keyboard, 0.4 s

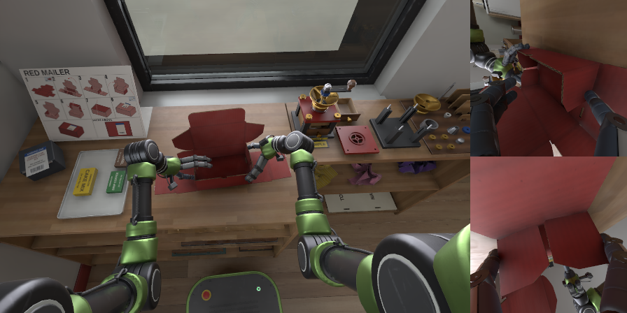R 42 777 468, -74 65 -19, 7 -21 -98, 126, tips 0 -81 141, 12 80 143, -12 87 137. L -130 739 414, 81 54 22, -55 83 -3, 107, tips 0 66 145, 12 -58 147, -12 -57 147. Base. Camera 818, 0 84 54, 100 0 0

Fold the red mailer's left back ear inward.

R> a1 L> a79 r12 w33 k3 q12 l7 x8 thumb 0 4 -2
